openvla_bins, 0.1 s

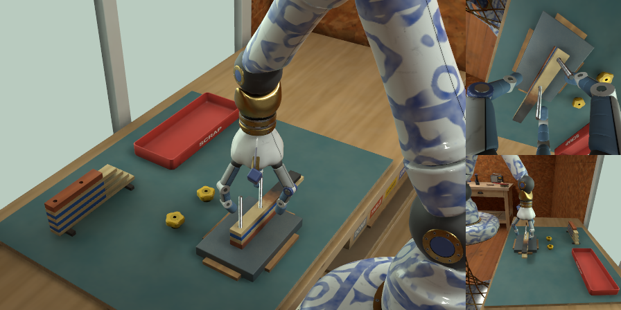R 42 75 1083, 1 81 58, -82 -32 47, 77, tips 0 -47 146, 41 24 147, -40 24 147. Base. Camera 1638, -1 -81 -58

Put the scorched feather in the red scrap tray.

128 133 131 128 128 128 138 128 128 128 128 128 128 128 128 128 128 128 128
